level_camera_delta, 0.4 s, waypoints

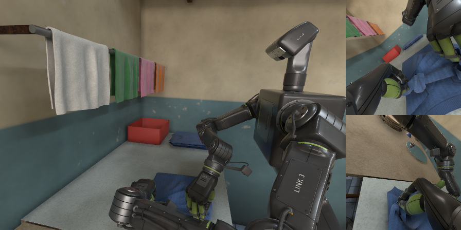R 110 430 469, 0 100 1, -71 1 -71, 0, tips 15 41 123, 22 49 125, 8 49 126, -13 47 122, -27 49 110. L -62 426 518, 5 91 41, -9 41 -91, 0, tips 17 -40 125, 24 -56 126, 1 -52 127, -13 -47 122, -28 -49 110. Base. Camera 487, 1 21 98, 100 -4 0

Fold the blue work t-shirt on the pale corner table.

R500508496500498500500t505533482i497479489m498489494r500500500l500500500 L500508497502502500500t504463480i496521490m504513493r500500500l500500500 B500500500
